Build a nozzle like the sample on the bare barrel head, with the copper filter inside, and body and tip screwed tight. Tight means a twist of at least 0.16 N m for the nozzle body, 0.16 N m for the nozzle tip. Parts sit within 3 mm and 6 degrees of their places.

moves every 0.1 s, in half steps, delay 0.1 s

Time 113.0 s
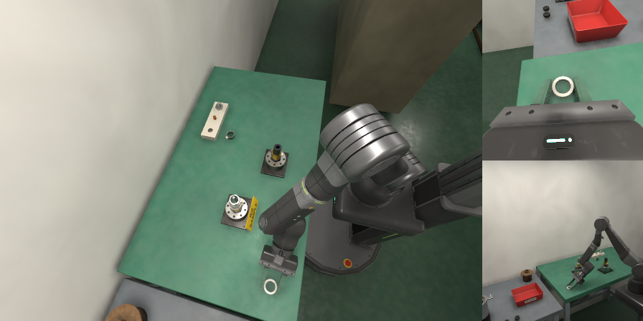C561 R513706243473560424406500533042e548579301

hold
hold
R502486502
R503470504498502502500
R502444510499506504500
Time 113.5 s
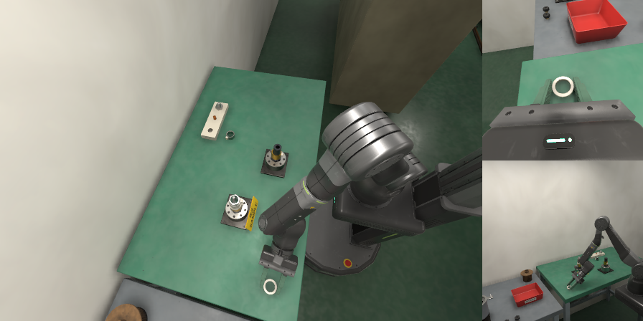C561 R513703244472559424406499534042e550577302

R501422520501512506500
R503406544505524505500
R504404570506536501500
R504412595506546499500
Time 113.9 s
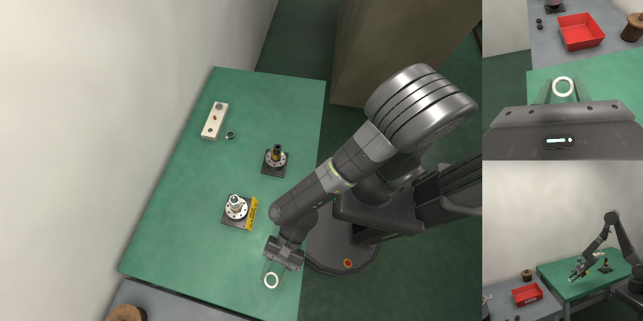C561 R513685253459560432413496549042e570563311

R505426611506552499500
R507442623504554497500
R508454629502556498500
R509464634502560498500
